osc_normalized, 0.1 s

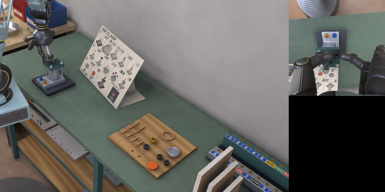R 391 338 163, -1 0 -100, -10 100 0, 18, tips 0 -21 158, 30 120 161, 0 20 160, -30 124 157. Camera -99 -1224 1187, 48 63 -61, 84 -54 10

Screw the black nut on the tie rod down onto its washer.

[0.003, -0.001, -0.001, 0.000, -0.002, -0.288, 0.96, 0.000, 0.000, 0.000, 0.000, 0.000, 0.000, 0.000, 0.000, 0.000, 0.000, -0.006, 0.006]
